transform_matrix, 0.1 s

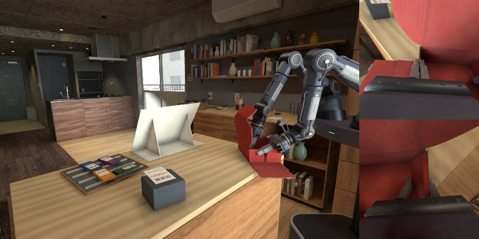R 553 -51 822, 26 1 -97, 1 -100 0, 40. L 571 154 857, 88 -1 -48, -1 -100 0, 2. Base. Camera 906 1087 1206, 5 -98 -19, -100 -4 -2
right matrix: 0.965 0.007 0.262 0.553 0.005 -1.000 0.006 -0.051 0.262 -0.004 -0.965 0.822; gripper: 0.040
left matrix: 0.481 -0.007 0.877 0.571 -0.005 -1.000 -0.006 0.154 0.877 -0.001 -0.481 0.857; gripper: 0.002
base: 0.000 0.000 0.000

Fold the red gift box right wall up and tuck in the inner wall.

right matrix: 0.966 0.008 0.260 0.553 0.007 -1.000 0.005 -0.051 0.260 -0.003 -0.966 0.822; gripper: 0.032
left matrix: 0.482 -0.010 0.876 0.572 -0.004 -1.000 -0.009 0.153 0.876 0.001 -0.482 0.852; gripper: 0.000
